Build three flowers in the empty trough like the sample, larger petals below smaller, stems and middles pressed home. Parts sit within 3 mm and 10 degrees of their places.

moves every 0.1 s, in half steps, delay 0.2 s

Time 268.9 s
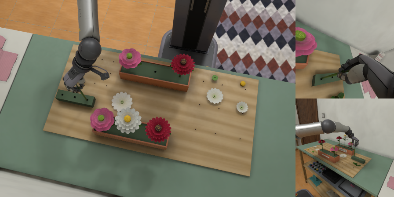C571 R431721338499600500416499446000t514532604i520545605m505545605r492535549e456662428

R543402520e503480507
R562402526
R583410534500500498500
R600422541t500509497m500495498
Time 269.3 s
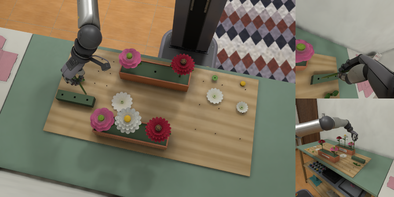C571 R436705340499600500416499446000t514532604i520545605m505545605r492535548e456657431

R613438546t500510497i499496499m499494498r500501499
R621452549t500511496m499494497
R625466550
R629476551i499496498m500494497e509484498
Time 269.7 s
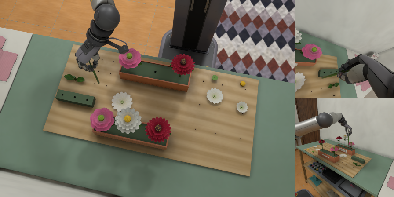C571 R452692347500600499416499446000t514533604i520545605m505545606r492536547e456653436

R631486551e510486492
R631496551e513484484
R631510551e516482479
R629524551e517482473
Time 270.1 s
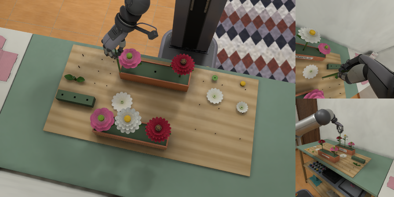C571 R470688355499600499416499446000t514533604i520545605m505544605r492537547e458649437

R617548547e519490465
R602566542e518498461
R578578531e511510461
R553580520t499506498i500498499m500497498e507518465
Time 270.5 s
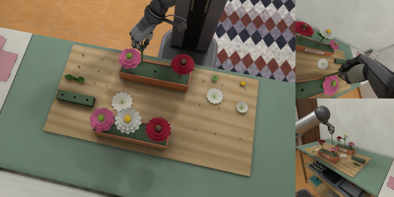C571 R494692364499600500416499446000t514534604i520545605m505544605r492537547e462644432

R532570512e501522474
R521556508e497524481
R511538504
R506524503
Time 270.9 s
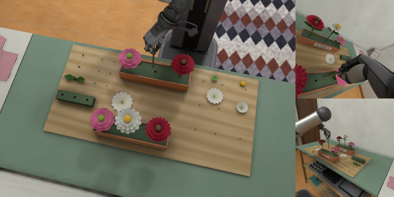C571 R502705367500600500416500446000t514534604i520545605m505544605r492537547e465644425

hold
R502506502
R502504502
hold
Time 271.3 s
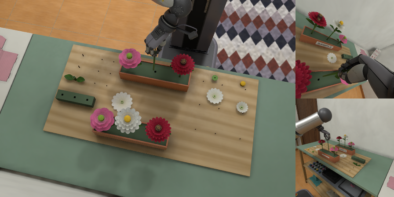C571 R503709368500600500416500446000t514534604i520545605m505544605r492537547e465646423

R504502501
hold
hold
R504500501500502500500
